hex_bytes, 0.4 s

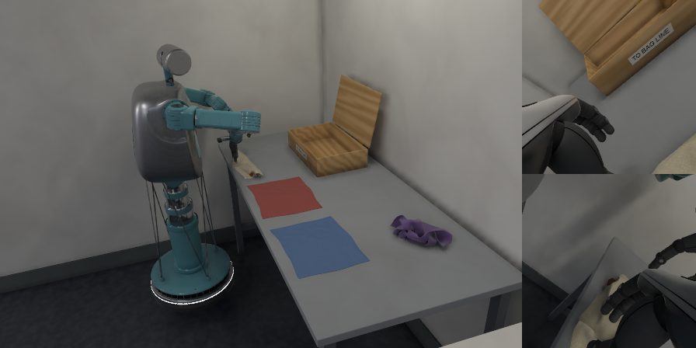R -212 901 2042, 0 100 -1, -13 1 99, 36, tips 15 21 124, 21 72 126, 4 72 126. L -174 841 2182, 0 100 0, -92 0 -39, 60, tips 15 -9 124, 21 -84 125, 4 -84 125. Base. Camera 963, -4 44 90, 100 8 0

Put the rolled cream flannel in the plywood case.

73D64D7217F8804B449EC8008008008008008008008008008008008008008008005F1800800800800800800800800800800800800
